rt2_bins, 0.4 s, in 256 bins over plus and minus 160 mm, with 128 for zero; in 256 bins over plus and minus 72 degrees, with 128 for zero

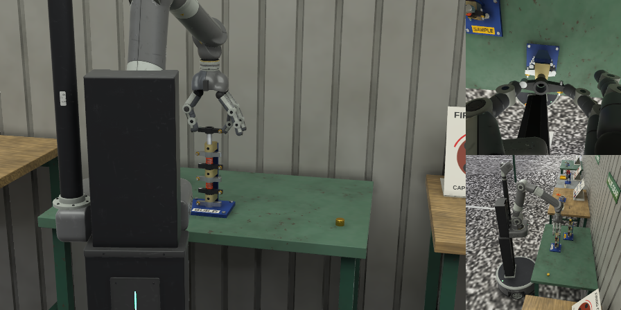R 482 -142 276, 1 -1 -100, -18 -98 0, 73, tips 0 -51 176, 30 95 176, 0 45 178, -30 95 176. Base. Camera -1556 -236 757, 96 1 -27, 1 -100 1

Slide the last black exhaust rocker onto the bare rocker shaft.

0 128 128 114 128 128 128 157 128 128 128 128 128 128 128 128 128 128 128 128 128 128 128
